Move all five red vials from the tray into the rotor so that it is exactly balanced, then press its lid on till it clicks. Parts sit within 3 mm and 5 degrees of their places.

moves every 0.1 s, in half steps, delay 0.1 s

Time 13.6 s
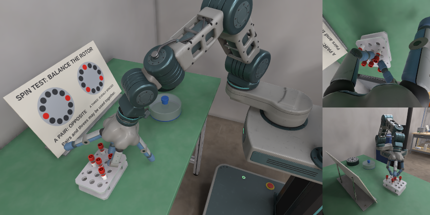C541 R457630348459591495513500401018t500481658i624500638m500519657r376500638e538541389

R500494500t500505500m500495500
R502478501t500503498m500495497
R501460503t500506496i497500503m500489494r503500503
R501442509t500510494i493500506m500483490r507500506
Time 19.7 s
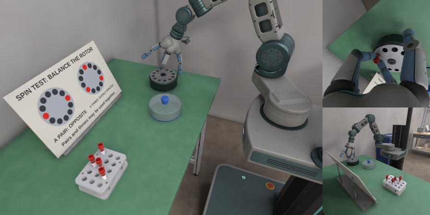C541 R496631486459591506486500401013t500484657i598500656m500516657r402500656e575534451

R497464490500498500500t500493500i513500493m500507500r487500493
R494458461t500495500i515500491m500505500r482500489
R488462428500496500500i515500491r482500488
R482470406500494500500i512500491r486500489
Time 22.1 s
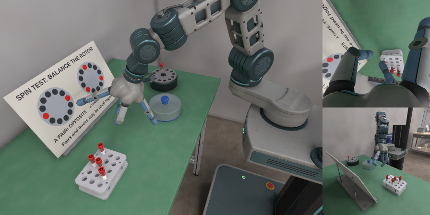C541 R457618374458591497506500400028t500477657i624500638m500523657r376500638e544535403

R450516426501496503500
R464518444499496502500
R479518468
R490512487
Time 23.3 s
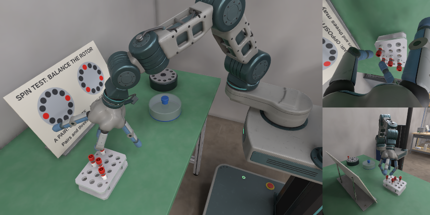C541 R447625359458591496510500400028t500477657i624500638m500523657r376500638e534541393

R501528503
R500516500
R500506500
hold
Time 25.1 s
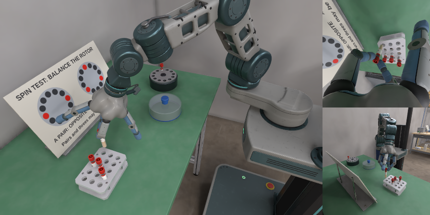C541 R451615367457590497506500400011t500484657i616500645m500515657r384500645e543535401

R553486597500512500500i493500505r507500505
R553492597500514500500i493500505r507500505
R552494599501514498500i493500504r507500504
R550496600501514498500i496500502r507500504
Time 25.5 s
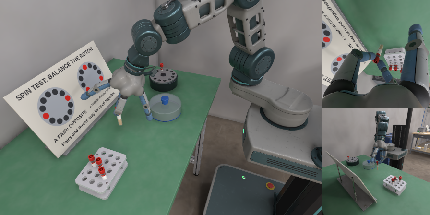C541 R463612388457590501496500400011t500484657i608500651m500515657r393500651e556530413

R549496602501514498500i498500501r507500504
R549498602501514498500i496500502r507500503
R547500601501514498500
R545500601501514498500
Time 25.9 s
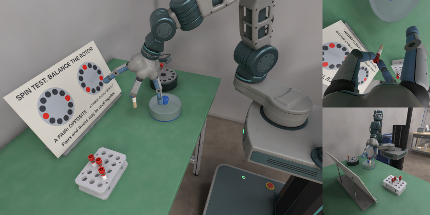C541 R473611410458590506486500401011t500484657i603500653m500515657r401500655e568527423

R545500601500514500500i497500502
R545502602500514500500
R545504602501512498500
R542504604501514498500i500500499
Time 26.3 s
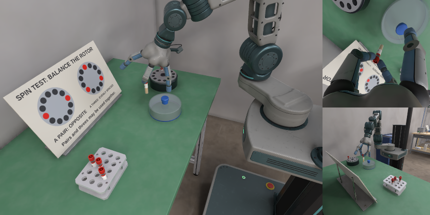C541 R483612431459590510476500403011t500484657i600500655m500515657r403500655e578526429

R542504604500514500500
R541504605500514500500
R542506604501514498500i498500501e526506526
R539508605501514498500e519506527
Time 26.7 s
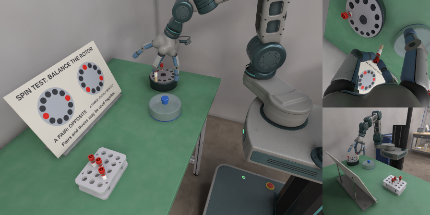C541 R491612451460591514468500405011t500484657i600500654m500515657r403500655e583526432

R537508604500514500500
R533510600499512502500
R531514593500512500500
R524514573500510500500
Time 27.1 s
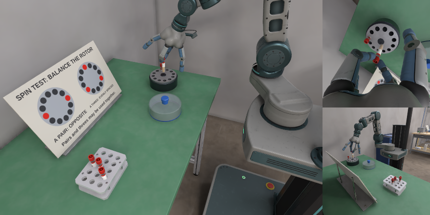C541 R500615476462591517458500409011t500484657i598500656m500515657r403500655e586528440

R513512547502506501500
R506508522
hold
hold
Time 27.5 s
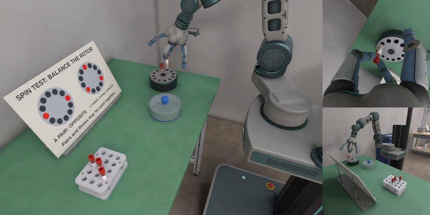C541 R503617485462591519455500411011t500484657i598500656m500515657r403500655e586528442

hold
R499504497
R499510497
R499512497
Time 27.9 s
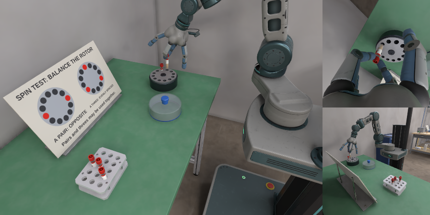C541 R503618484462591520455500411011t500484657i598500656m500515657r403500655e585528442

R500512500
R500510500
R500510500
R500506500
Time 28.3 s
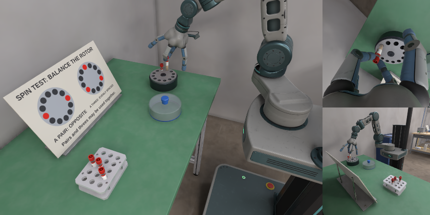C541 R502620484462591520455500411011t500484657i598500656m500515657r403500655e584529442

hold
hold
R500514500
R500530500
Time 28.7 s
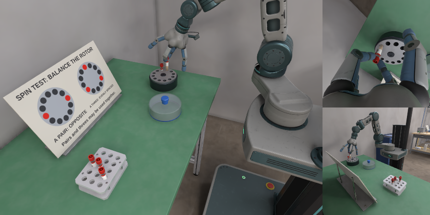C541 R502622484462591520455500411011t500484657i598500656m500515657r403500655e584529442

R500538500
R500534500
R500528500
R500520500
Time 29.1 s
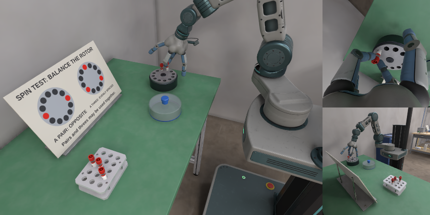C541 R502629484462591520455500411011t500484657i598500656m500515657r403500655e580530444

R501512498
hold
hold
hold
R500500500t500505498m500492497
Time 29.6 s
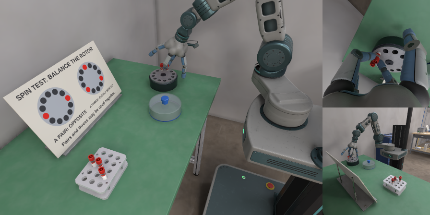C541 R502631484462591520455500411011t500484657i598500656m500515657r403500655e580530444

R500502500t500501500m500501500
Rt500498500m500502500
R500496500t500496500m500504500
R499480497t500493500i508500496m500506500r492500496
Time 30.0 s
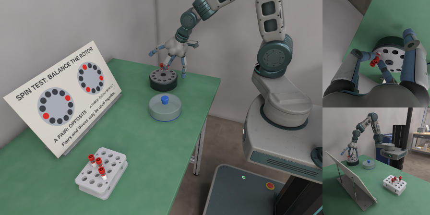C541 R502630484462591520455500411017t500482657i598500656m500518657r403500655e580530444

R496462490i515500491m500506500r483500491
R486458460498498499500i515500491r484500491
R475464425498496499500i514500490r483500489
R468476405500496500500i512500491r488500491
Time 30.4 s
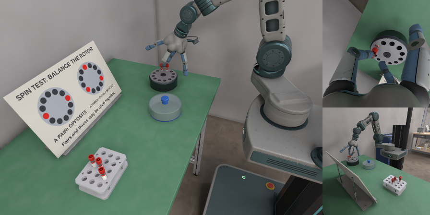C541 R500623476462591518456500410028t500476657i613500647m500523657r385500646e583528440

R464484397500496500500i509500493r491500493
R464488397500494500500i506500495
R464490397500494500500i504500497
R465494395
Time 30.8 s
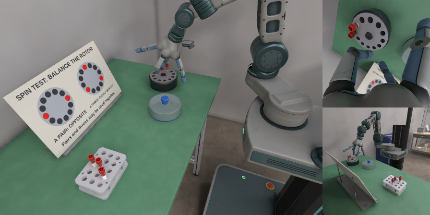C541 R492620454461590517459500409028t500476657i623500639m500523657r377500639e580527433

R463494394500496500500r499500499
R463496394500494500500
R465498395500494500500
R464498397501494498500
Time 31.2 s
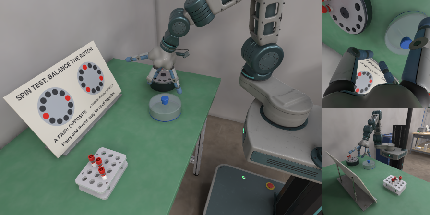C541 R485619431461590516462500408028t500476657i624500638m500523657r376500638e574527427

R463498394500494500500
R465500395500494500500
R465500395500494500500
R464500397500494500500e453514457
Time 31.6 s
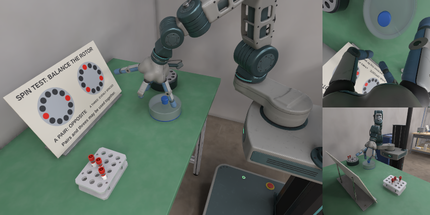C541 R477618409460591515466500406028t500476657i624500638m500523657r376500638e564528418

R464500397
R466500398500496500500
R463502394499494502500
R463504394499494502500
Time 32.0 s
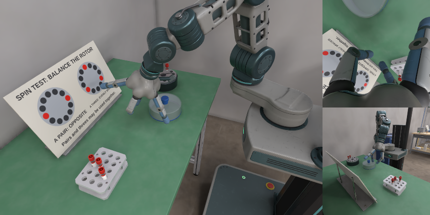C541 R469619386460591513469500405028t500476657i624500638m500523657r376500638e554531406

R464502397500494500500
R465504395500494500500
R465506395499494502500
R464504397499494502500
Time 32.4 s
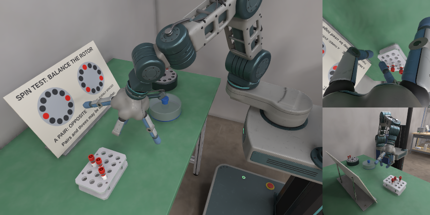C541 R462620364460591511473500404028t500476657i624500638m500523657r376500638e544535392

R466504398
R467508400500496500500
R468510409499494502500
R476512432
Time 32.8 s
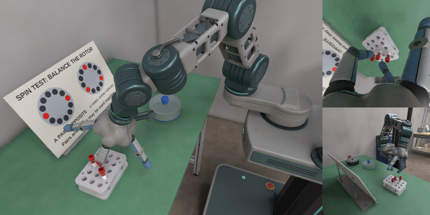C541 R455621343460591510476500403028t500476657i624500638m500523657r376500638e535542376

R486510455
R494506478
hold
hold
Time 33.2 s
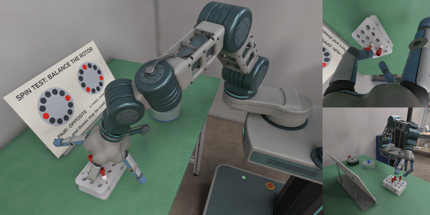C541 R453623336459591510477500403028t500476657i624500638m500523657r376500638e533544371

hold
R500512500
R500526500
R501532503
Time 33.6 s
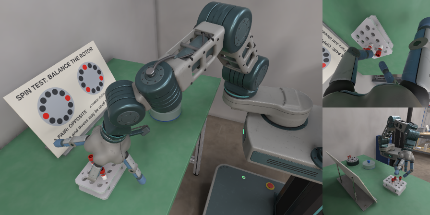C541 R452625336459591510477500403028t500476657i624500638m500523657r376500638e533545371

R502528501e496512500
R500516500e498512504
hold
hold
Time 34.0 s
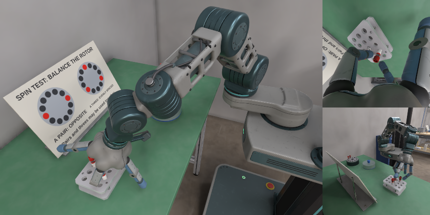C541 R453629337459591510477500403028t500476657i624500638m500523657r376500638e532547371

hold
R502502501t500504500m500495500
hold
R500504500t500504500
Rt500504500m500495500
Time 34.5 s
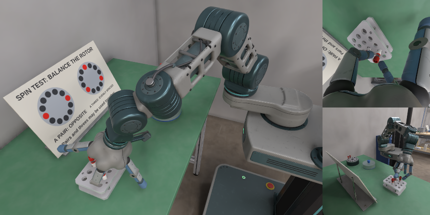C541 R453630337459591510477500403021t500480657i624500638m500520657r376500638e532547371

Rt500504500m500495500
R500494500t500504500m500495500
R500478500t500499500m500499500
R501458503t500504498i499500501m500493496r501500501
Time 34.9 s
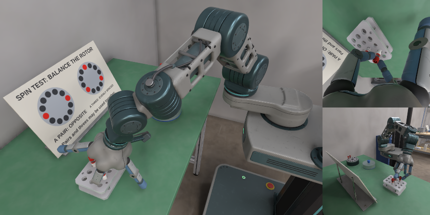C541 R453629337459591510477500403014t500483658i624500638m500516658r376500638e532546371

R503442508t500508495i496500504m500487492r504500504
R508436518t500511494i493500506m500484491r507500506
R522446548500502500500i493500506r507500506
R535462579500506500500i493500505r507500505
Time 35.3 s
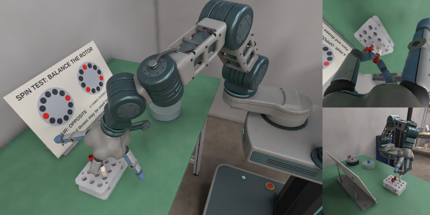C541 R454617339459591509477499403011t500484656i619500642m500515657r381500643e536541376

R541476596501506498500t500509496i493500505r507500505
R542484599501506498500i493500505r507500505
R542490599501506498500i493500505r507500505
R543490600501508498500i493500505r507500505
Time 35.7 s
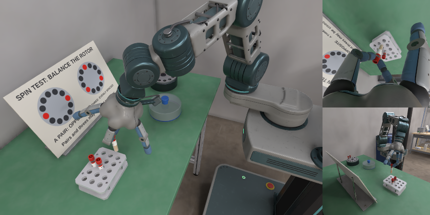C541 R462612359459591511473499404011t500484656i611500649m500514657r389500649e546533392

R543492600500508500500i494500504
R543496600501506498500i497500502r502500501
R543496600501506498500r498500499
R542496599501506498500
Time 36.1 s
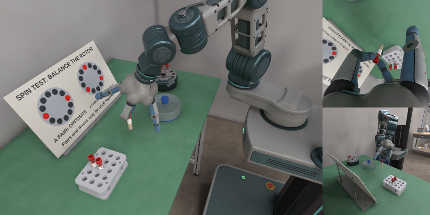C541 R472611381460590513468500405011t500484656i605500653m500514657r395500653e558529407

R542498599501506498500i501500499r500500499
R543498600501506498500r499500499
R543500600500508500500i500500499r501500500
R543500600500508500500i497500501r505500503
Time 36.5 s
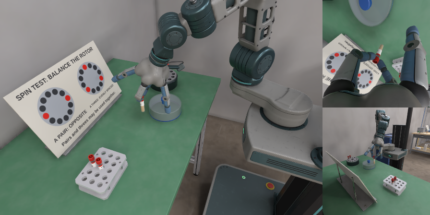C541 R481610403460590515464500407011t500484656i605500652m500514657r393500651e570526419

R542500599501506498500i495500503
R543502602501506498500i493500503r505500503
R543502600500506500500
R543502600500508500500
